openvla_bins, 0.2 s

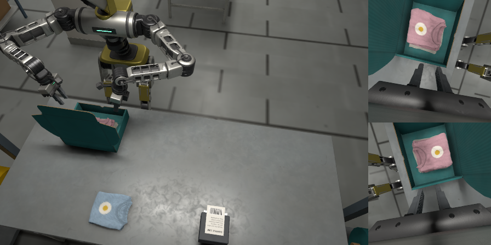R -593 -113 1269, 24 63 74, -19 78 -60, 30. L -321 -78 1247, -27 55 79, 16 -78 60, 31. Base. Camera 1207, 0 -54 -84

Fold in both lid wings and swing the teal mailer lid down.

102 128 111 126 143 116 82 150 134 109 132 114 137 81 128 128 128
